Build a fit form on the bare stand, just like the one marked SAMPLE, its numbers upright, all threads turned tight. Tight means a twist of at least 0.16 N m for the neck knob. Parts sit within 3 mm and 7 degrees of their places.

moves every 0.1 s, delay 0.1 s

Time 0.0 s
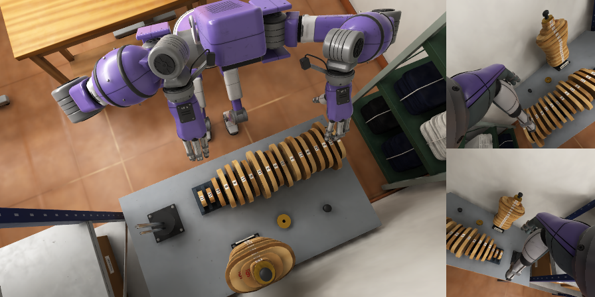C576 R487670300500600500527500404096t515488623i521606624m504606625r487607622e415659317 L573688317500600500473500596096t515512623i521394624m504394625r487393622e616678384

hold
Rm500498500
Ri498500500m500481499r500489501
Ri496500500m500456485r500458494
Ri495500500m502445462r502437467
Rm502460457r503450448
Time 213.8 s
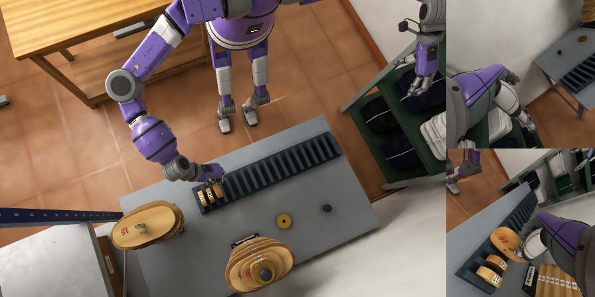C576 R495763280513590458587509548013t515534624i524561625m506561625r490540560e429691342 L654715364500600500470500596096t515512623i521394624m504394625r487393622e642661462

R497483503493486511500
R497483503492486511500r500501498
R496482502491486511500
R496480501491486511500
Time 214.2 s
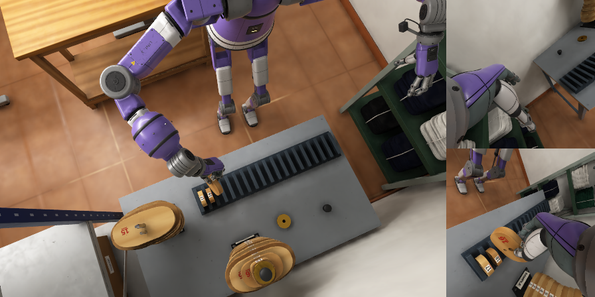C576 R493755282508586450573529562013t515534624i524561625m506561625r490542557e428686341 L654715364500600500470500596096t515512623i521394624m504394625r487393622e642661462

R496479500490486510500
R496480500490486509500
R495479499489486509500
R495479498489487508500e495488503
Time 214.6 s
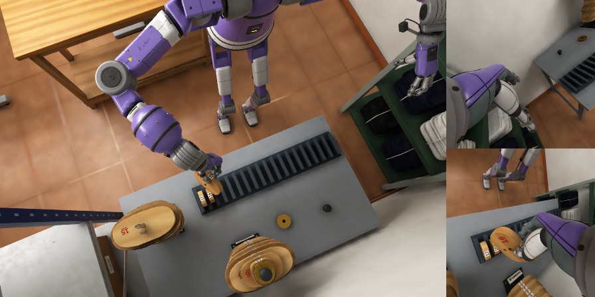C576 R491746281507579440554548569013t515534624i524561625m506561625r490542556e426682342 L654715364500600500470500596096t515512623i521394624m504394625r487393622e642661462

R495479498488486507500
R495479497488486507500
R494478496488486507500
R494477495487487506500
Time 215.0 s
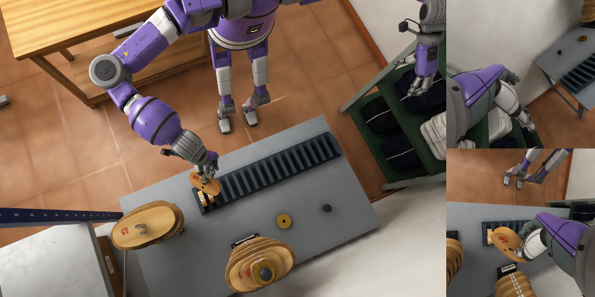C576 R489737280512569429534565568013t515534624i524561625m506561625r490542556e424678344 L654715364500600500470500596096t515512623i521394624m504394625r487393622e642661462

R493477495487487505500
R494477495487486504500
R494476494486486503500
R493475493486486503500
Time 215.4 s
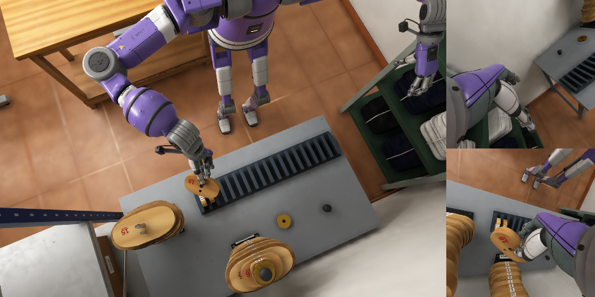C576 R487727278522556420516578560013t515534624i524561625m506561625r490542556e420675347 L654715364500600500470500596096t515512623i521394624m504394625r487393622e642661462

R493474492486486503500
R492473491486486502500
R491472490486486501500
R491470489486486500500
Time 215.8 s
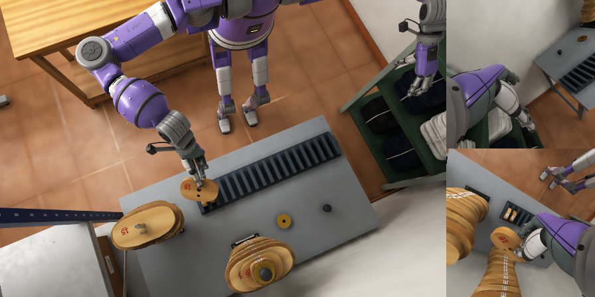C576 R485716274537541417502589545013t515534624i524561625m506561625r490542556e416672353 L654715364500600500470500596096t515512623i521394624m504394625r487393622e642661462

R491467488486487499500
R489465487485486498500
R485463484485486498500
R480462481486486498500
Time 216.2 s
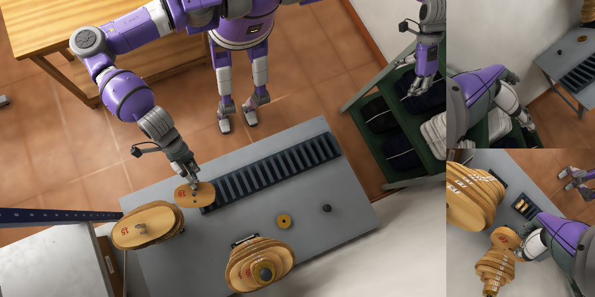C576 R482702269554523419497597526013t515534624i524561625m506561625r490542556e413670359 L654715364500600500470500596096t515512623i521394624m504394625r487393622e642661462

R472464477487487497500
R463470474488488496500
R455480473489489497500
R451491474491491498500
